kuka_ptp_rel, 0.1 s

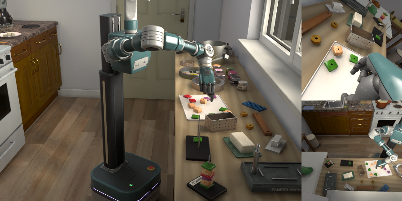R joints 114 18 -116 98 79 -92 136, 573 -47 918, 9 5 -99, 53 -85 0, 30, tips 15 16 124, 15 78 125, 6 44 74, -10 40 66, -21 39 59. Torso joints 587. Base. Camera 1142 -1424 1500, -51 77 -38, 83 56 1

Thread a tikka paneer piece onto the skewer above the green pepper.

PTP_REL {A1 0.45, A2 1.71, A3 0.28, A4 2.74, A5 -1.87, A6 2.33, A7 -3.79}
GRIP(30.0)
